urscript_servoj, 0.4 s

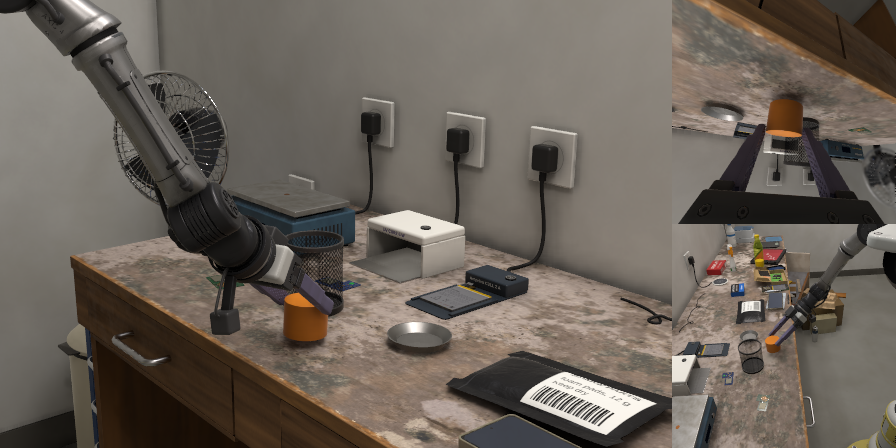R joints -3 21 57 72 88 45 -140, 492 192 57, 30 72 -63, -92 38 0, 54. Camera 646 -822 448, -11 96 -28, 99 11 0
servoj([-0.0465, 0.3587, 0.9988, 1.2585, 1.5284, 0.7838, -2.4418])
rq_move(84)

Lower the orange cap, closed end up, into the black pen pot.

servoj([-0.0472, 0.3761, 1.0131, 1.2421, 1.5442, 0.7815, -2.4633])
rq_move(93)
